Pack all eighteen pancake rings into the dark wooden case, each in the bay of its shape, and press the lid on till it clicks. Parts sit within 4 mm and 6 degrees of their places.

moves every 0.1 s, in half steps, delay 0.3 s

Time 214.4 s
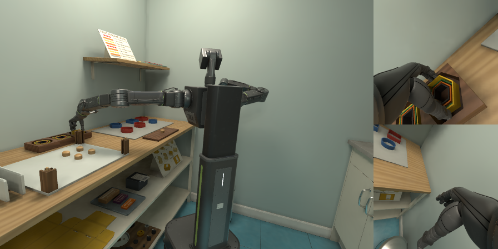C513 R560545669500600500456500590081t513490603i518589604m503590605r489590602l476588586e643517628 L330589561499600500593501463068t510503605i520423605m506422605r491464547l482465543e413529512

Lt498505499i499503501m500494500
hold
Lm501494500
Lt499504499i499501501m500494500
Lt500503499i499499500m499495499
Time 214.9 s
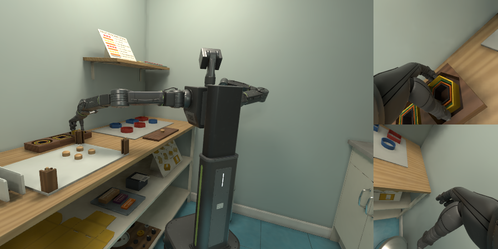C513 R560545669500600500456500590081t513490603i518589604m503590605r489590602l476588586e643517628 L330589561499600500593501463073t508507604i519425606m506417605r491464547l482465543e413529512

Lm498496499
Li499498500m498497500
hold
hold
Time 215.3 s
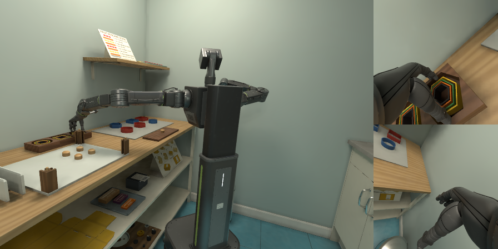C513 R560545669500600500456500590081t513490603i518589604m503590605r489590602l476588586e643517628 L330589561499600500593501463079t508510603i518425606m505412605r491464547l482465543e413529512

Li499498500
hold
Li500498500
Li500498500
hold
L502492499t504490502i503502499m502506500r500502509l500502508
L502480499t504485502i503508499m502511500
L509470509t504485501i502508499m501512500
L522466527500502500500t502489500i501510500m500512500
L545470558500506500500t501490500i500512500m500512500
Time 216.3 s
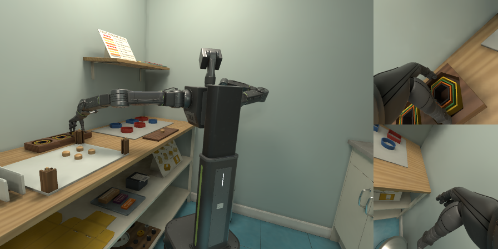C513 R560545669500600500456500590081t513490603i518589604m503590605r489590602l476588586e643517628 L330589561499600500593501463075t510506604i519422606m505413605r491465551l482466546e413528511

L569478593500510500500t500487500i500512500m500512500
L585482621500512500500t500488500i500512500m500512500
L596488633500514500500t500489500i500506500m500512500
L598490639502514499500t500490500i500506500m500512500
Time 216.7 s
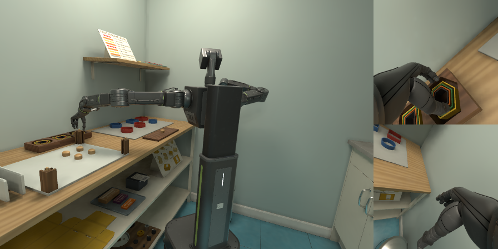C513 R560545669500600500456500590081t513490603i518589604m503590605r489590602l476588586e643517628 L334584566499600500592501462046t513490605i520435606m505428605r491466556l482467550e414528511

L601494640502514499500t500499499i500503499m500501499
Re500502500 L601496640502514499500t501494498i499507499m500503499r500500498l500500498e482490567
L601496640502514499500t500498500i500502500m500504500r500501500l501500500
L601498640500516500500t500496500i500501500m500504500l500500499
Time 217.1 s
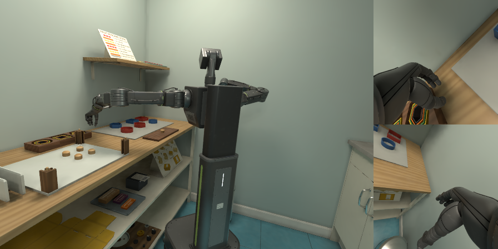C513 R560545669500600500456500590081t513490603i518589604m503590605r489590602l476588586e643517629 L351582591499600500589501454020t513477605i520445605m505443605r491466556l482467550e412528516

L601500640500516500500t500493499i500502500m500505499r500500498l500500499
L601504640500514500500t500501500i500499500m500501500r500499500l500501500
L598504639502514499500t500497500i500502500m500502500l501500500
L598506639502514499500t500503501i500498500m500500501r500500502l500500501e504498616
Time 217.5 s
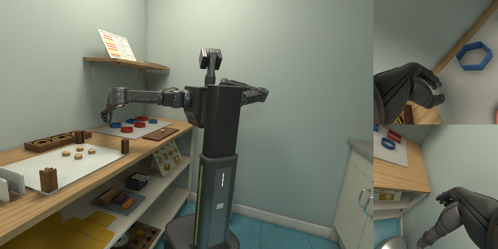C513 R560545669500600500456500590081t513490603i518589604m503590605r489590602l476588586e643517629 L367582615499600500585501447013t513473604i520448605m505446605r491467555l482467549e409526530

L600508638502514499500e512498623
L600512638500514500500e522500630
L600514638501514502500e534504631
L588516622501514502500
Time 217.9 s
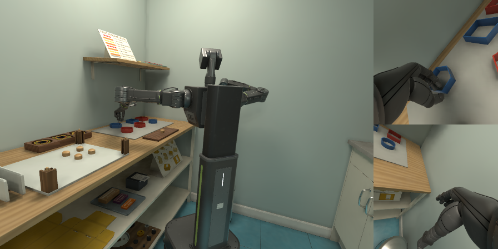C513 R560545669500600500456500590081t513490603i518589604m503590605r489590602l476588586e643517628 L383583638499600500580501440013t513473604i520448605m505447605r492466556l482467550e409526549

L569514593503510501500
L545512558
L522506527
hold
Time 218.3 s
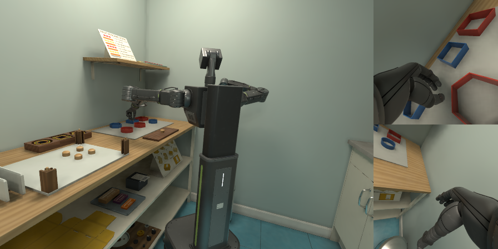C513 R560545669500600500456500590081t513490603i518589604m503590605r489590602l476588586e643517628 L397586659499600500576501434014t513474604i520447605m505447605r491466556l482467550e414527568

hold
hold
L499498498500502500500
hold
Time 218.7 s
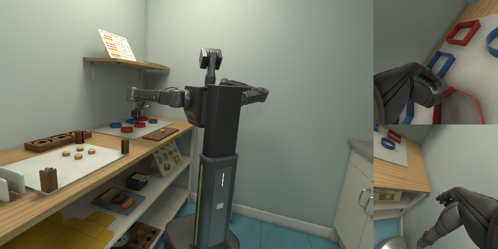C513 R560545669500600500456500590081t513490603i518589604m503590605r489590602l476588586e643517628 L400587663499600501575501434014t513474604i520447605m505447605r491466556l482467550e416528572

hold
hold
hold
hold
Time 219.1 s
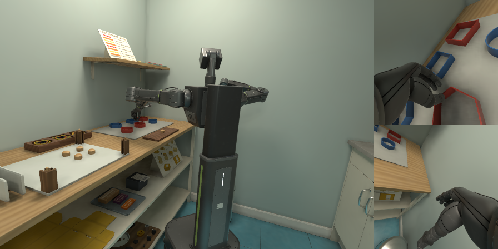C513 R560545669500600500456500590081t513490603i518589604m503590605r489590602l476588586e643517628 L400587663499600501574501433014t513474604i520447605m505447605r491466556l482467550e416528572

L498500496
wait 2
L496512497
L497522499
L497530499
L499528498
hold
L501508497
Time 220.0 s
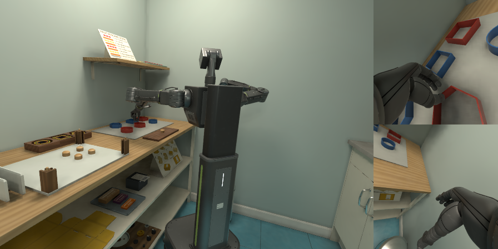C513 R560545669500600500456500590081t513490603i518589604m503590605r489590602l476588586e643517628 L399589663499600501575501433014t513474604i520447605m505447605r491466556l482467550e416529572

hold
hold
hold
Lt500495500i500504500m500505500
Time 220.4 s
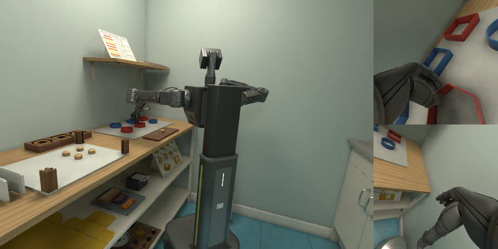C513 R560545669500600500456500590081t513490603i518589604m503590605r489590602l476588586e643517628 L399592663499600501574501433014t513474604i520447605m505447605r491466556l482467550e416530572

hold
Lm500505500
Lt500496500i500504500m500506500
Lt500496500i500504500m500505500
Lt500496500i500504500m500505500
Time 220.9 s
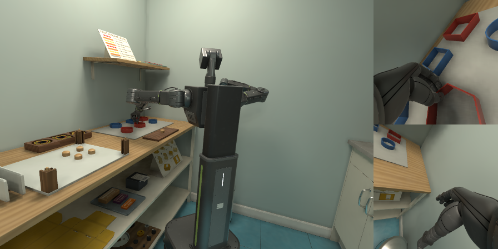C513 R560545669500600500456500590081t513490603i518589604m503590605r489590602l476588586e643517628 L399592663499600501574501433005t513469604i520451605m505452605r491466556l482467550e416530572

Lt500498500i500505500m500501499
Lt500501500i500504500m500501499
Lt500492497i499502499m500505497r500500499
Lt502479491i498507496m499511495r500500498l501500498
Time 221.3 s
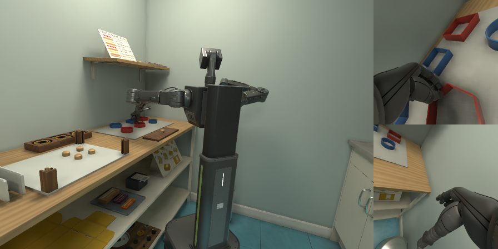C513 R560545669500600500456500590081t513490603i518589604m503590605r489590602l476588586e643517628 L399592663499600501574501433000t513468605i520455605m505455606r491466556l482467550e416530572

Lt504467482i497512493m498516491
Lt505467480i497514492m498517490r500500497
Lt504468481l501500498
Lr500500498
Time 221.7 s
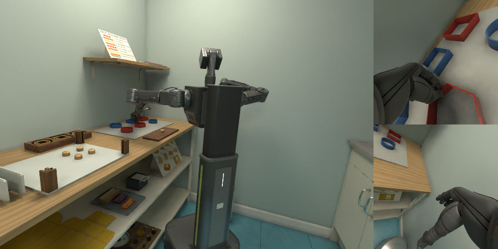C513 R560545669500600500456500590081t513490603i518589604m503590605r489590602l476588586e643517628 L399592663499600501574501433000t513466604i520456605m506457605r492466554l482467549e416530572

Li498516492r500500498l501500498
Lm499515491r500500498l500500498
hold
Lr500500498l500500498
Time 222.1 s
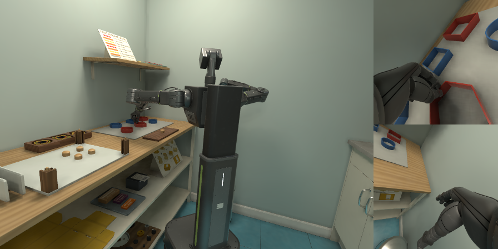C513 R560545669500600500456500590081t513490603i518589604m503590605r489590602l476588586e643517628 L399592663499600501574501433000t513465604i517455605m505458605r492466552l483467547e416530572

L499496498
L499484498
L499470498i499517492r500499498l500499499
L501450497
L500436496e495470494
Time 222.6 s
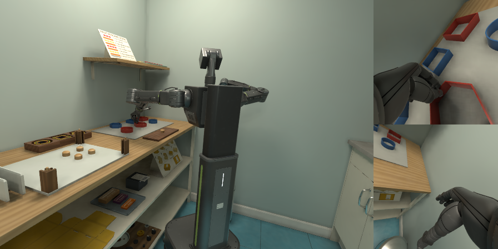C513 R560545669500600500456500590081t513490603i518589604m503590605r489590602l476588586e643517628 L399592663499600501574501433000t513465604i517455605m505458605r492466549l482467544e416530572

L488442481e493468486
L472456462500498500500e485478465
L445472431500496500500e475490436
L423480404e470494412
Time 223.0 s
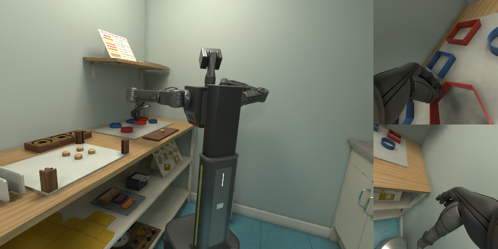C513 R560545669500600500456500590081t513490603i518589604m503590605r489590602l476588586e643517628 L399585663499600501574502433000t513465604i518455605m505458605r492466548l482466544e415526571

L406482384500496500500t502469482i498516492r500499499l500499499e470492394
L403486377500496500500
L402490375499496498500
L402492375499496498500
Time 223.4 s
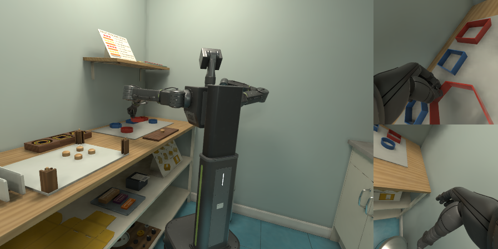C513 R560545669500600500456500590081t513490603i518589604m503590605r489590602l476588586e643518628 L388579649499600501576502435000t513465604i518455605m505458605r492465548l482466543e411524558

L401494377500496500500
L400496376500494500500i499517491r499499500
L402496375
L402498375500494500500
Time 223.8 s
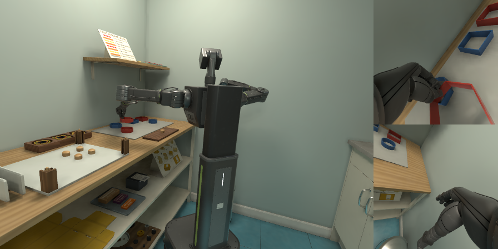C513 R560545669500600500456500590081t513490603i518589604m503590605r489590602l476588586e643518628 L374578631499600501577501436000t513465604i517455605m505458605r492465547l482465543e408525540

L402500375
L401502377500494500500t502469482i498515492
L401504377
L402506375500494500500
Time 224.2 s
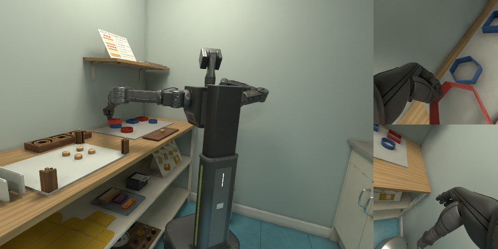C513 R560545669500600500456500590081t513490603i518589604m503590605r489590602l476588586e643518628 L355578608499600502579502439000t513465604i518455605m505458605r491464547l482465543e409526527

L402508375
L402510375501494502500
L403514377
L407516381501496502500
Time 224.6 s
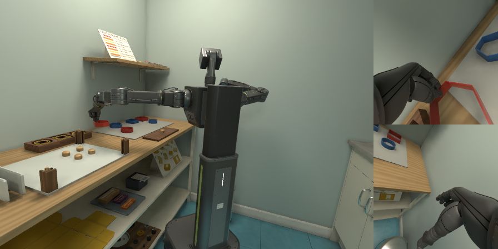C513 R560545669500600500456500590081t513490603i518589604m503590605r489590602l476588586e643517629 L341579591500600502580501440000t513465604i518455605m505458605r491464547l482465543e411527521

L425518403501496502500
L448516432
L472510462
hold
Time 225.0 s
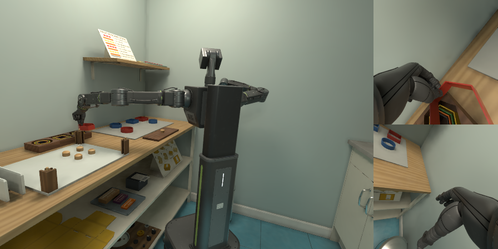C513 R560545669500600500456500590081t513490603i518589604m503590605r489590602l476588586e643517629 L325582570500600503582501442000t513465604i518455605m505458605r491464547l482465543e410529525

L498500496
hold
Lt501469482i498516492m499514491
hold
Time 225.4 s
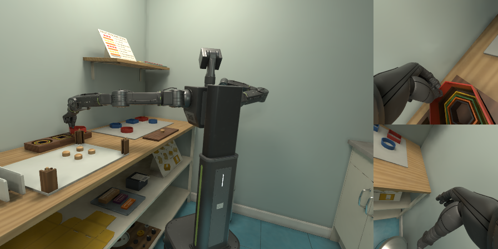C513 R560545669500600500456500590081t513490603i518589604m503590605r489590602l476588586e643517629 L320584564499600503582502443000t513465604i518455605m505458605r491464547l482465543e409531529

L504498498498498501500
L504500498500496500500i496512494m499515491
L505502497500494500500
L504506498
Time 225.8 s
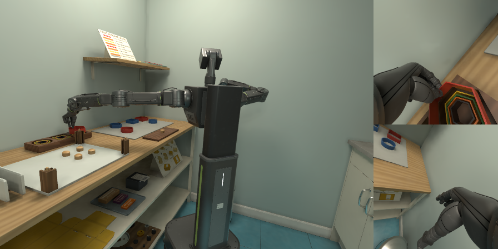C513 R560545669500600500456500590081t513490603i518589604m503590605r489590602l476588586e643517629 L320584564499600503582502443000t512465604i521457604m505457605r491464547l482465543e409531529

L504510498i499516492m499516490
L504512498i500518491
L504514498
L502496499i497513494
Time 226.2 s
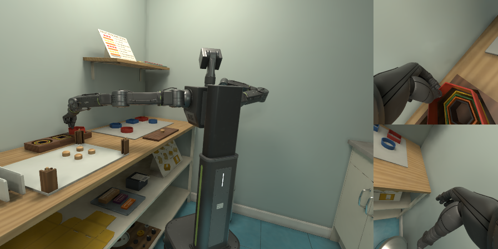C513 R560545669500600500456500590081t513490603i518589604m503590605r489590602l476588586e643517629 L320585564499600503584502445000t511465604i516455604m505457605r491464547l482465543e409531528

hold
hold
Li498514493
hold
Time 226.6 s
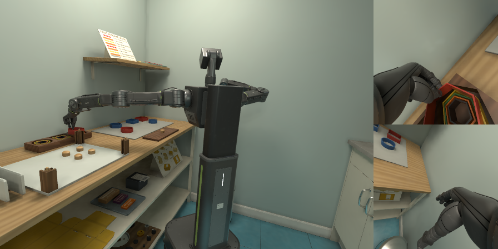C513 R561545669500600500456500590081t513490603i518589604m503590605r489590602l476588586e643517629 L320585564499600502584502446000t512465604i519456605m505457605r491464547l482465543e409531528

Li498515492
L504496498i499517491
L504494498
L504490498i497511495
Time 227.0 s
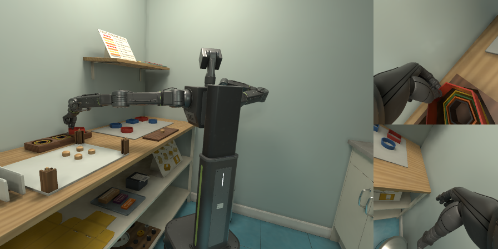C513 R560545669500600500456500590081t513490603i518589604m503590605r489590602l476588586e643517629 L320585564499600502584502445000t511465604i517455605m505457605r491464547l482465543e409531528

L502488499
L502488499
hold
hold
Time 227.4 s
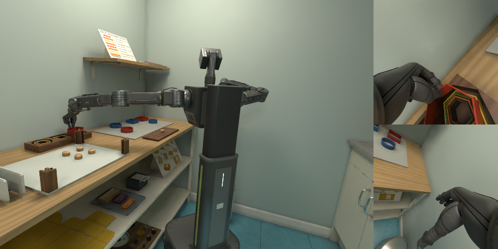C513 R560545669500600500456500590081t513490603i518589604m503590605r489590602l476588586e643517629 L320584564499600502584502446000t511465604i521456604m505456606r491464547l482465543e409531528

hold
hold
hold
L504496500t504469482
L507496501
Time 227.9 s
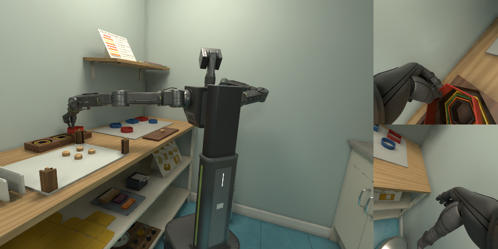C513 R560545669500600500456500590081t513490603i518589604m503590605r489590602l476588586e643517629 L320583564499600502584502446000t511465604i521456605m505456606r491464547l482465543e409531528

hold
hold
hold
hold
L502498499500494500500t504469482i496512494
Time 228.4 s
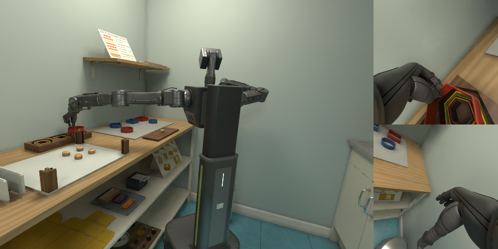C513 R560545669500600500456500590081t513490603i518589604m503590605r489590602l476588586e643517629 L320583564499600502584502446000t512465604i521456605m505456606r491464547l482465543e409530527

L502498499501486502500
L502500499499474503500
L504502498500466504500
L502500499500468504500t505469481i494510495m499517489
L502500499502476504500
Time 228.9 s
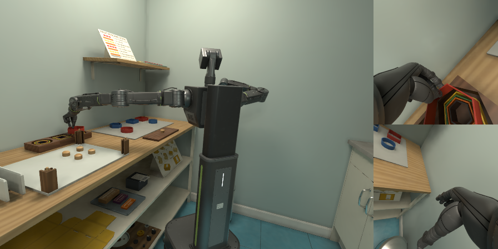C513 R560545669500600500456500590081t513490603i518589604m503590605r489590602l476588586e643517629 L320584564498600502588503453000t512465604i523458604m505456606r491464547l482465543e410530525

L502498499502486504500
Lt505469482i495513493
hold
hold
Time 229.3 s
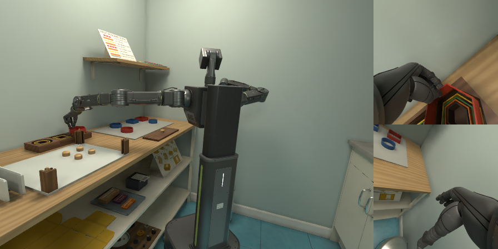C513 R560545669500600500456500590081t513490603i518589604m503590605r489590602l476588586e643517629 L320584564496600502594505465000t512465604i521456605m505456606r491464547l482465543e410529523

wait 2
L504498498500498500500
hold
L504504498
L502508499
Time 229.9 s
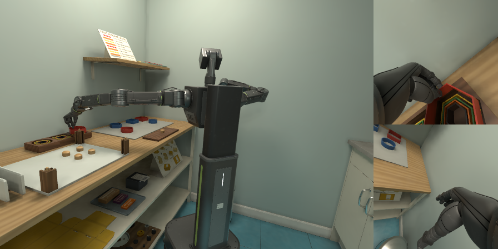C513 R560545669500600500456500590081t513490603i518589604m503590605r489590602l476588586e643517629 L320584564495600502594505466000t512465604i521457604m505456606r491464547l482465543e410529522

L502512499t506469482
L503512501
L503512501
L504512500
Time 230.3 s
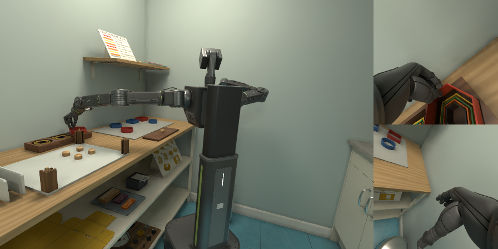C513 R560545669500600500456500590081t513490603i518589604m503590605r489590602l476588586e643517629 L320586564496600502594505467000t512465604i521457604m505456606r491464547l482465543e410530523

L504512498
hold
L502502499
hold
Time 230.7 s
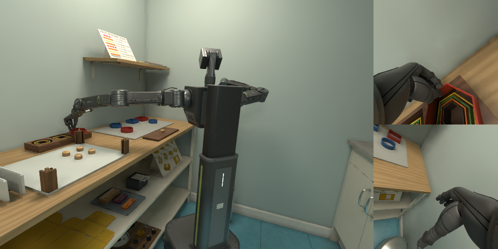C513 R560545669500600500456500590081t513490603i518589604m503590605r489590602l476588586e643517629 L320588564495600502594505467000t512465604i521456604m505456606r491464547l482465543e410530523

L502498499t507469482i495514493
hold
hold
Lt504480491i496509496m499511494
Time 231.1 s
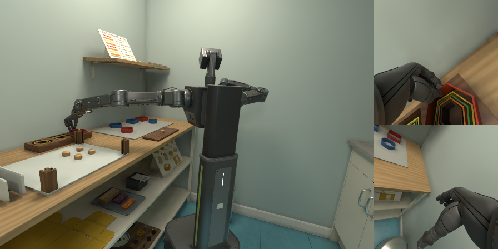C513 R560545669500600500456500590081t513490603i518589604m503590605r489590602l476588586e643517629 L320589564495600502594505467000t512465604i521456604m505456605r491464547l482465543e410531523

Lt500496499i499502499m500502499
Lt500501500i500499500m500499500
Lt500501500i501499500m500498500
Lt500501499i501498500m500498500
Lt500501499i501497500m500497500
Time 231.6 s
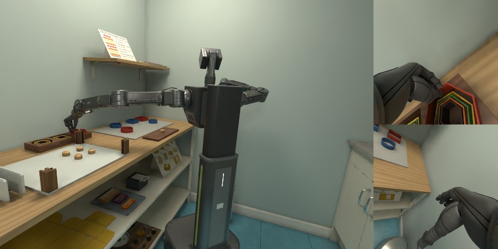C513 R560545669500600500456500590081t513490603i518589604m503590605r489590602l476588586e643517629 L320589564495600502594505467000t512467605i520456605m505456606r491464547l482465543e410531523

Lt500506499i500492500m500492499r500501502l500501502
Lt501508500m500492500r500502503
Li499494501m500494500r501503504l501502505
Lt500503501i499497501r500501505l500500503
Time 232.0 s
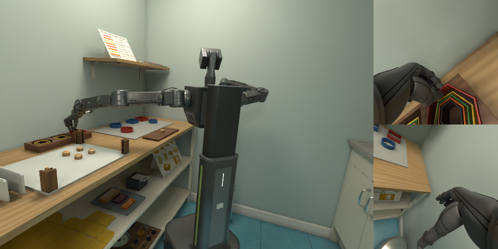C513 R560545669500600500456500590081t513490603i518589604m503590605r489590602l476588586e643517629 L320589564496600502594505467003t512469604i522453605m505453606r491464547l482465543e410531523

Lr500500504l500500502
Ll500500501
Lr500500502l500500501
Lr500500502
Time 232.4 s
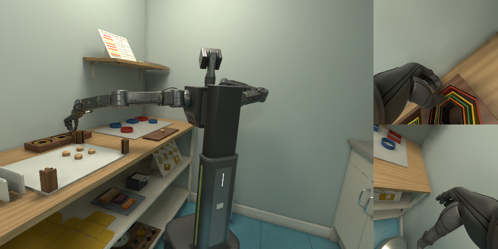C513 R560545669500600500456500590081t513490603i518589604m503590605r489590602l476588586e643517629 L320589564496600502594505467017t513476604i521446605m505446606r492467552l482467547e410531523

Ll500500501
Ll501500501
Lt500499500i500501500m500501500
L502488499l501500501
L504476498
L513470509500496500500
L528470524499490498500l500501501
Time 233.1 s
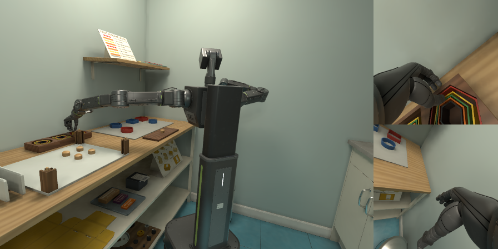C513 R560545669500600500456500590081t513490603i518589604m503590605r489590602l476588586e643517629 L320588564496600502594505467016t512475605i520447606m505446606r491466556l482466549e410531523

L550476551499482498500
L572478572498474496500
L587480589499468498500
L595482596501464497500
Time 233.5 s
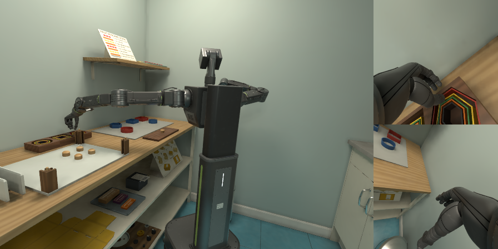C513 R560545669500600500456500590081t513490603i518589604m503590605r489590602l476588586e643517629 L323584567496600502596504471015t512475605i520447605m505447606r491466556l482467550e411529521

L596488598501464497500
L596492598500464496500e488494548
L581498582498470496500
L562500561498478496500
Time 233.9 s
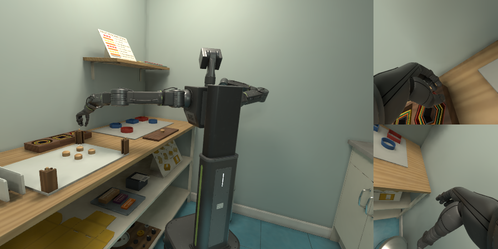C513 R560545669500600500456500590081t513490603i518589604m503590605r489590602l476588586e643517629 L336582580497600501599503487015t512475605i520447605m505447606r491466556l482467550e410528521

L538502535498486496500
L519500515499494498500
L509500504
hold
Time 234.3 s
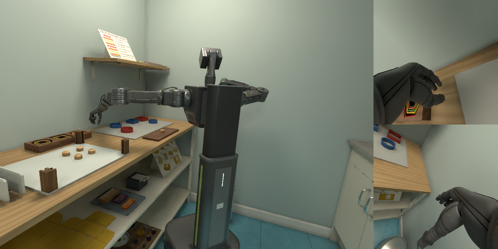C513 R560545669500600500456500590081t513490603i518589604m503590605r489590602l476588586e643517629 L348582593498600500600502504015t512475605i520447605m505447606r491466556l482467550e409528528

hold
hold
hold
hold
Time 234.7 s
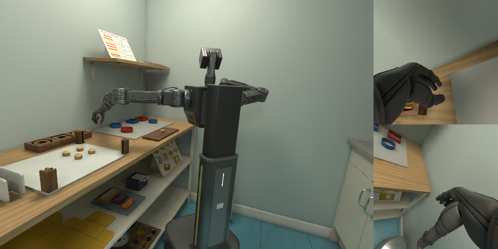C513 R560545669500600500456500590081t513490603i518589604m503590605r489590602l476588586e643517628 L349582595499600500600501505015t512475605i520447605m505447606r491466556l482467550e409528529

hold
L499498498
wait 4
B500500495
B500500484
B500500471
